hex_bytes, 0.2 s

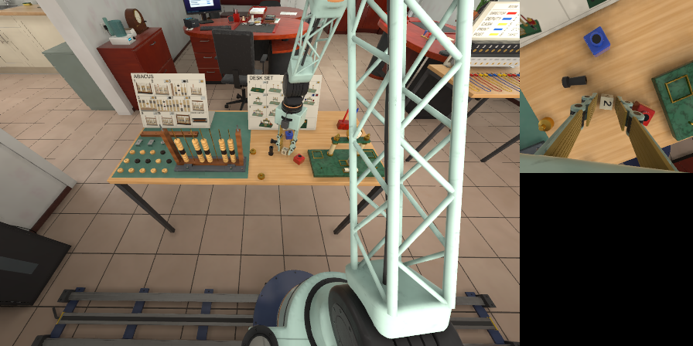R 138 652 684, 0 100 0, 85 0 -52, 46. Base. Camera 1447, 0 79 62, 100 0 0

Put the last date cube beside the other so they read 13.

800800800800800800E4B800800800
